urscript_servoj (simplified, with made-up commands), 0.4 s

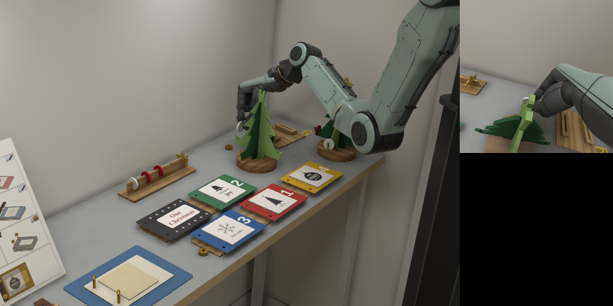R joints 88 15 93 25 -76 -10, 220 -566 95, 30 10 -95, 32 -95 0, 0, tips 20 45 149, 23 63 151, 8 54 78, -13 51 69. Torso joints 725. Camera 979 1017 862, -37 -82 -44, -92 39 5
servoj([1.5373, 0.2608, 1.6264, 0.4384, -1.3212, -0.1673])
rq_move(255)
set_thumb([0.020, 0.045, 0.149])
set_index([0.023, 0.063, 0.151])
set_middle([0.008, 0.054, 0.078])
set_ring([-0.013, 0.051, 0.069])
set_torso([0.725])

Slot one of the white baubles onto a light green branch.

servoj([1.5191, 0.2402, 1.6214, 0.4338, -1.2911, -0.1617])
set_thumb([0.021, 0.053, 0.146])
set_index([0.023, 0.057, 0.149])
set_middle([0.008, 0.053, 0.078])
